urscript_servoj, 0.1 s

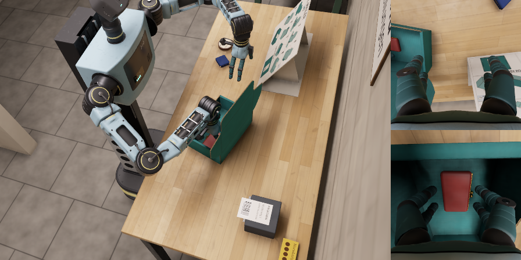R joints 58 31 -77 104 63 -93 -94, 418 -77 833, 0 0 -100, -96 29 0, 67, tips 19 -42 131, 19 42 131, -19 43 131, -19 -44 131. L joints 84 51 -77 106 89 -99 -43, 464 204 989, 0 -1 -100, 13 99 -1, 112, tips 19 66 131, 19 -66 131, -19 -66 131, -19 66 131. Torso joints 689. Base. Camera 729 -797 2119, -26 48 -84, 94 33 -10
servoj([1.0198, 0.5404, -1.3366, 1.8203, 1.1031, -1.6193, -1.6324]) # right
rq_move(101) # right
set_thumb([0.019, -0.042, 0.131]) # right
set_index([0.019, 0.042, 0.131]) # right
set_middle([-0.019, 0.043, 0.131]) # right
set_ring([-0.019, -0.044, 0.131]) # right
servoj([1.4671, 0.8956, -1.3432, 1.8547, 1.5503, -1.7233, -0.7515]) # left
rq_move(0) # left
set_thumb([0.019, 0.066, 0.131]) # left
set_index([0.019, -0.066, 0.131]) # left
set_middle([-0.019, -0.066, 0.131]) # left
set_ring([-0.019, 0.066, 0.131]) # left
set_torso([0.689])
set_base([0.000, 0.000, 0.0000])

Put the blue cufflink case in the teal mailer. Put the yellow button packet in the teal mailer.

servoj([1.0947, 0.5432, -1.2658, 1.8810, 1.1989, -1.7312, -1.5997]) # right
rq_move(99) # right
set_ring([-0.019, -0.043, 0.131]) # right
servoj([1.4670, 0.8960, -1.3432, 1.8555, 1.5503, -1.7232, -0.7510]) # left
